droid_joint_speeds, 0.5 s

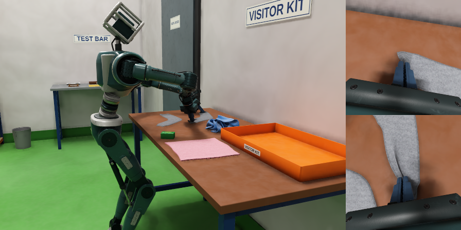R joints 78 21 -105 94 -122 53 49, 496 1 19, 34 26 -90, 59 -81 -1, 2. L joints 64 35 -80 62 -127 38 30, 690 253 17, 65 -10 -76, -15 -99 0, 3. Torso joints 413. Base. Camera -239 -1733 434, 32 93 -20, 94 -33 -1

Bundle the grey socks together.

[0.21, 0.11, 0.04, 0.45, 0.10, 0.22, 0.13, 1.00, 0.09, 0.40, 0.03, 0.77, -0.10, 0.43, 0.40, 1.00, 0.001, 0.000, 0.000, 0.000]
